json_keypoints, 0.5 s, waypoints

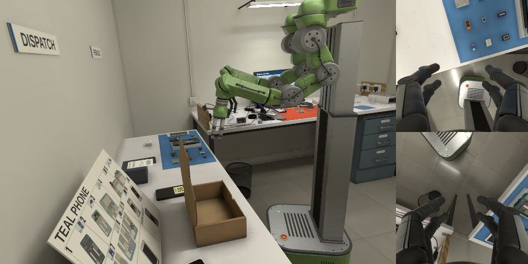R 468 -180 964, 0 0 -100, 61 79 0, 59, tips 18 -39 147, 18 36 147, -18 36 147, -18 -37 147. L 498 242 950, 21 1 -98, 8 -100 1, 85, tips 18 51 147, 18 -51 147, -18 -51 147, -18 50 147. Base. Camera 344 1384 1320, 20 -93 -29, -98 -19 -8
{"right": {"points": [468.0, -180.1, 1084.4, 443.6, -211.0, 964.3, 491.7, -148.1, 964.5], "thumb": [18.4, -38.8, 146.8], "index": [18.4, 36.3, 146.7], "middle": [-18.4, 36.3, 146.7], "ring": [-18.4, -36.5, 146.7]}, "left": {"points": [473.1, 241.1, 1067.6, 502.1, 189.7, 950.6, 493.7, 294.7, 949.8], "thumb": [18.4, 50.8, 146.6], "index": [18.4, -50.6, 146.9], "middle": [-18.4, -50.6, 146.9], "ring": [-18.4, 50.5, 146.9]}, "base": [0.0, 0.0, 0.000]}

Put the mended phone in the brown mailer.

{"right": {"points": [465.4, -180.3, 1085.8, 441.9, -210.5, 965.7, 488.8, -149.1, 965.9], "thumb": [18.4, -36.7, 146.8], "index": [18.4, 36.7, 146.4], "middle": [-18.4, 36.7, 146.4], "ring": [-18.4, -37.0, 146.4]}, "left": {"points": [470.8, 240.8, 1068.7, 500.0, 189.0, 951.7, 491.6, 295.0, 950.9], "thumb": [18.4, 50.8, 146.5], "index": [18.4, -51.0, 146.9], "middle": [-18.4, -51.0, 146.9], "ring": [-18.4, 50.8, 146.8]}, "base": [21.3, 0.0, 0.020]}
